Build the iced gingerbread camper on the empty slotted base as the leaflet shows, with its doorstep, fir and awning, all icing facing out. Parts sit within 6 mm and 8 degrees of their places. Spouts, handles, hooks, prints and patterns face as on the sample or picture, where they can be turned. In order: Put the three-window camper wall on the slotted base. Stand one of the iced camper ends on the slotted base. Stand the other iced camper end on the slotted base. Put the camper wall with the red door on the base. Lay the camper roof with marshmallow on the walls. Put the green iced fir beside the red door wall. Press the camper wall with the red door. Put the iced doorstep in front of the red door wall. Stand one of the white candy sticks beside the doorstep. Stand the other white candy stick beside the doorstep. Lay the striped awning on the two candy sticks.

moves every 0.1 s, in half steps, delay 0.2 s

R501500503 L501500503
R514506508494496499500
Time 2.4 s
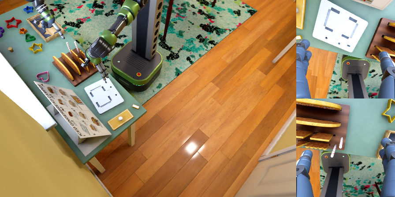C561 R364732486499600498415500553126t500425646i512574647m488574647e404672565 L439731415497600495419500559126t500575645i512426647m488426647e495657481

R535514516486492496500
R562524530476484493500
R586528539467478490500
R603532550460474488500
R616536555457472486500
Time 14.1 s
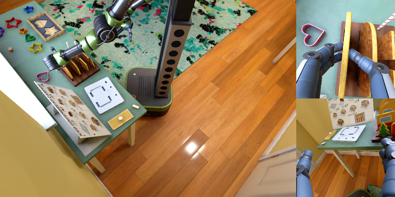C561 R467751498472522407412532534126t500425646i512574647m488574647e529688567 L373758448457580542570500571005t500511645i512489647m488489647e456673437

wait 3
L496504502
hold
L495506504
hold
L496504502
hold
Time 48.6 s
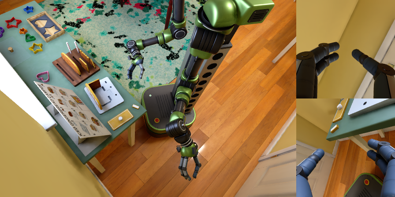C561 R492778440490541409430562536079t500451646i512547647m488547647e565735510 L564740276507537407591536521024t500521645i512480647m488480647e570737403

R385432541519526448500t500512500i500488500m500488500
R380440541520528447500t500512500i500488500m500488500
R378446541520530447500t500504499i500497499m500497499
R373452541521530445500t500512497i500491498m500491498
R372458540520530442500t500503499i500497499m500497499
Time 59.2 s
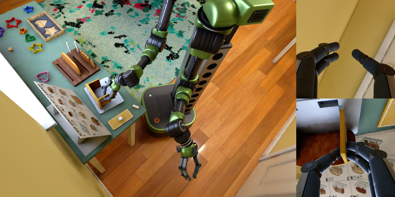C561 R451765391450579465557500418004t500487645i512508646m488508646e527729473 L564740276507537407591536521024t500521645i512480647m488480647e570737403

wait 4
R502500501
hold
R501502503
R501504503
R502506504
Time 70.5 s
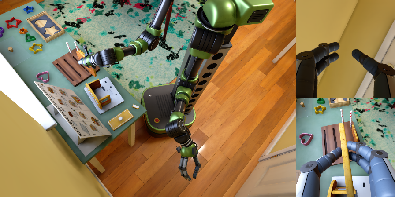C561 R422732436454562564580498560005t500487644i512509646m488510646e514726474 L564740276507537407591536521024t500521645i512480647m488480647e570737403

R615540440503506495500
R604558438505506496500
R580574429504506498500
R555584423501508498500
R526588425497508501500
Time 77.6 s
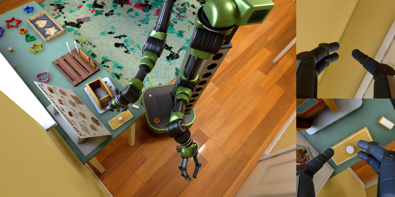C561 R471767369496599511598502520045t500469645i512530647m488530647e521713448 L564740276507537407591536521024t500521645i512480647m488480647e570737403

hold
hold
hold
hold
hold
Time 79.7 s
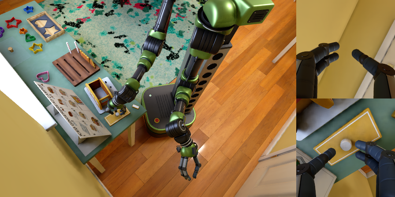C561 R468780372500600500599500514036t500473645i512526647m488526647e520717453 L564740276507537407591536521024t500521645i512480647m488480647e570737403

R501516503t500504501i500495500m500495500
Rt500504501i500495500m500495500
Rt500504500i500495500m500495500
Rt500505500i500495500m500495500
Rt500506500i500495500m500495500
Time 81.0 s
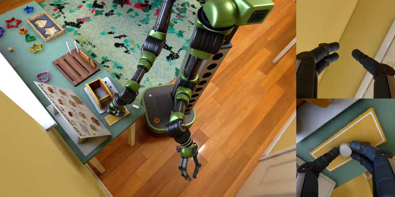C561 R468784372500600500599500514019t500480646i512517647m488517647e520716453 L564740276507537407591536521024t500521645i512480647m488480647e570737403

R501450503
R501446503
R501448503
R501464503
hold
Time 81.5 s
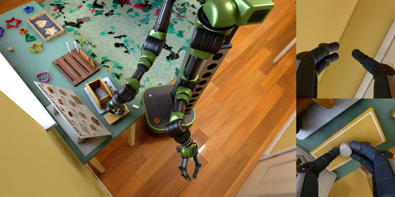C561 R468777372500600500599500514019t500480646i512516647m488517647e520717453 L564740276507537407591536521024t500521645i512480647m488480647e570737403

hold
R502496501
hold
hold
R503468507509500508500
R505438512520502517500
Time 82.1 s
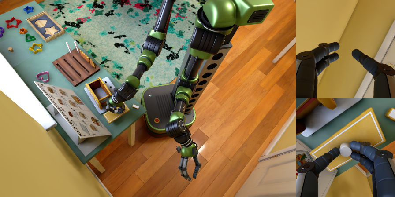C561 R468772371500600500599500514019t500481646i512516647m488517647e520717453 L564740276507537407591536521024t500521645i512480647m488480647e570737403

R508408521535504530500
R513394529545506541500
R517386538554510551500
R517382545556512554500
R520382549557516557500
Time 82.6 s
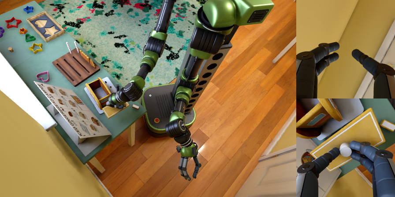C561 R468759375484597519598513514019t500481646i512516647m488516647e523715449 L564740276507537407591536521024t500521645i512480647m488480647e570737403

R521386554558518560500
R523390555558518560500
R524396558558518560500
R522402557559520558500
R520408556559520558500
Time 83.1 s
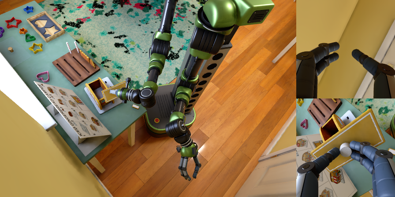C561 R471736386455570555588545515019t500481646i512516647m488516647e529711443 L564740276507537407591536521024t500521645i512480647m488480647e570737403

R519414553560520556500
R516420551560520556500
R516424547558522555500
R514426543558522555500
R513430538558524555500
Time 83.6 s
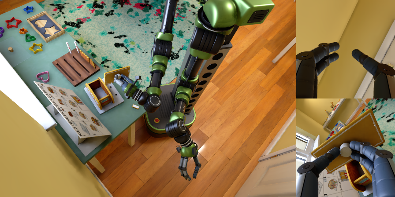C561 R474718397445522581568567528019t500481646i512516647m488516647e532710441 L564740276507537407591536521024t500521645i512480647m488480647e570737403

R513434533557526557500
R510438529555528556500
R511440525554530558500
R510444522551532558500
R509448520549534559500
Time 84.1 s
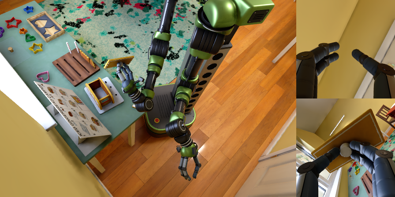C561 R477703404462470588547575546018t500481646i512516647m488516647e528711444 L564740276507537407591536521024t500521645i512480647m488480647e570737403

R509454517546534560500
R506460513545536562500
R505466512542536562500
R504474509541538564500
R502482508538538565500
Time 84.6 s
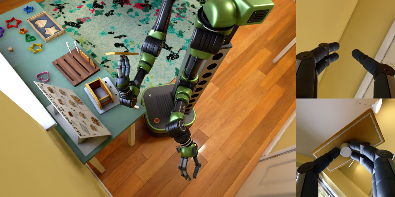C561 R479693406501435576530573562018t500481646i512516646m488516647e519713448 L564740276507537407591536521024t500521645i512480647m488480647e570737403

R501490505537538564500
R500500504536540565500
R498506503533540566500
R493514503532540568500
R490520501529538568500
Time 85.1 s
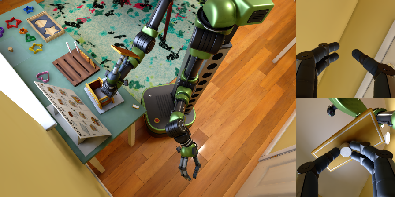C561 R480690406549429551517565574018t500481646i512516646m488516647e507713455 L564740276507537407591536521024t500521645i512480647m488480647e570737403

R487526499526536569500
R483530497524536573500
R480534498522534573500
R476540497521532575500
R472544497519530574500
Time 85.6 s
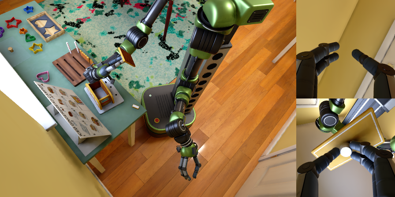C561 R478695405587455522508556582018t500481646i512516646m488516647e496711463 L564740276507537407591536521024t500521645i512480647m488480647e570737403

R465548496518530576500
R461552495518528576500
R456556495517528577500
R454560496519526578500
R449562495519524578500
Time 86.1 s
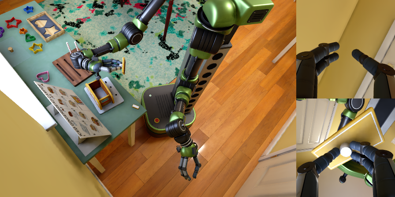C561 R472706403600503499499547588018t500481646i512516646m488516647e488709468 L564740276507537407591536521024t500521645i512480647m488480647e570737403

R446566496519522578500
R445570495519520578500
R442574496519520578500
R442578496519520578500
R440578499520518579500
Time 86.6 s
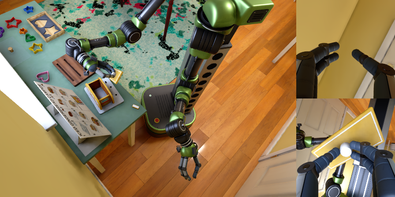C561 R462721401583554488493533594018t500481646i512516646m488516647e486708470 L564740276507537407591536521024t500521645i512480647m488480647e570737403

R443574501518516576500
R459552503513510557500
R476528505
R491510504503502514500
hold
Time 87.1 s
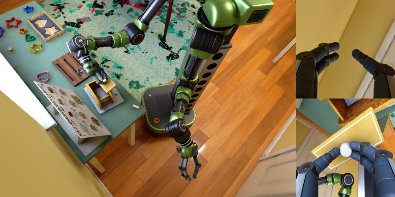C561 R450736401547587489491517598018t500481646i512516646m488516647e491712471 L564740276507537407591536521024t500521645i512480647m488480647e570737403

hold
hold
R485520505506502525500
R467542508511506548500
R455556513515506565500
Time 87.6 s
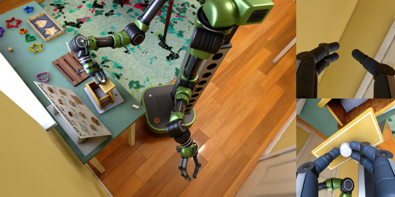C561 R449737401544589490491516598018t500481646i512516646m488516647e492713471 L564740276507537407591536521024t500521645i512480647m488480647e570737403

R454556515515506565500
R463552515513504552500
R474546512512502539500
R485532510506500525500
R494518506
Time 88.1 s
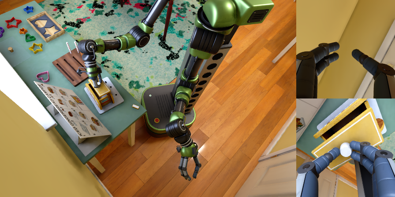C561 R440748403508600498491503600018t500481646i512516646m488516647e499718472 L564740276507537407591536521024t500521645i512480647m488480647e570737403

hold
hold
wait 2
R501502503499500497500
R499506502500498496500
R499510502
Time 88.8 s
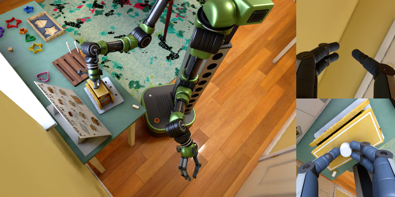C561 R438751404500600500491500600018t500481646i512516646m488516647e502720473 L564740276507537407591536521024t500521645i512480647m488480647e570737403

R499512502
R501512503
R501512503
R503512502
R502512501
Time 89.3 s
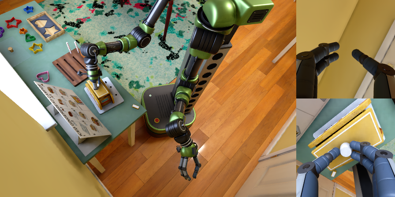C561 R438753404502600500490500599018t500481646i512516646m488516647e501720473 L564740276507537407591536521024t500521645i512480647m488480647e570737403

R502512501
R501512503
R501510503
R502510504
R502512504
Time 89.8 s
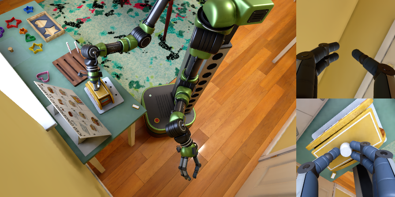C561 R438756404502600501490500599018t500481646i512516646m488516647e501720473 L564740276507537407591536521024t500521645i512480647m488480647e570737403

R502512504
hold
hold
R502500501
hold
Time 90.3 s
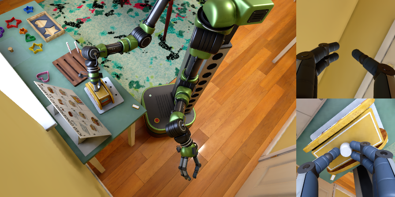C561 R438758404502600500490500599018t500481646i512516646m488516647e502721474 L564740276507537407591536521024t500521645i512480647m488480647e570737403

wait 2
Ri500499500m500499500
R501498503t500499500i500499500m500499500
Rt500498500i500502500m500502500
Rt500497500i500503500m500503500
Rt500496500i500505500m500505500
Rt500493500i500508500m500508500
Ri500507500m500507500
hold
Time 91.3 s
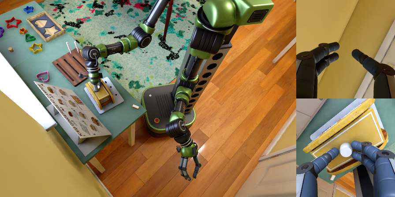C561 R438758404502600501490500599025t500478646i512519647m488520647e502721474 L564740276507537407591536521024t500521645i512480647m488480647e570737403

Ri500503500
hold
R502496501
R502494501
R502486501
R501474503
R500452504
